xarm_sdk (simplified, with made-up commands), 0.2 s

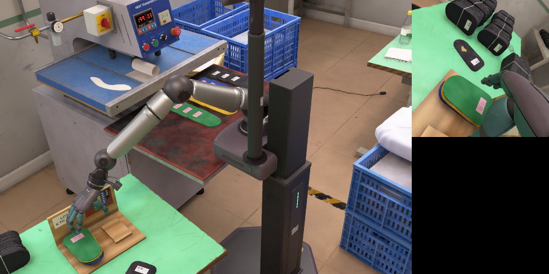R 265 674 130, 0 -1 -100, 5 100 -1, 96, tips 15 -18 120, 21 107 123, 4 112 122, -13 113 119, -28 110 98. Base. Camera -865 1188 1296, 58 -57 -58, -72 -69 -5
arm.set_servo_cartesian([264.8, 673.6, 129.5, -179.7, 0.1, 177.1])
arm.set_gripper_position(850)
arm.move_thumb(15.4, -18.0, 120.3)
arm.move_index(21.0, 107.4, 123.5)
arm.move_middle(3.6, 112.1, 122.3)
arm.move_ring(-12.7, 112.6, 118.5)
arm.move_little(-28.3, 109.8, 98.3)
base.move(0.0, 0.0, 0.0)

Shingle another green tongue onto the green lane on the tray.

arm.set_servo_cartesian([266.4, 673.9, 117.0, -179.9, 0.1, 176.7])
arm.move_thumb(15.4, -18.1, 120.3)
arm.move_index(21.4, 111.4, 121.3)
arm.move_middle(3.7, 112.4, 122.2)
arm.move_ring(-12.7, 112.8, 118.5)
arm.move_little(-28.1, 109.8, 98.7)
base.move(0.0, -0.1, 0.0)
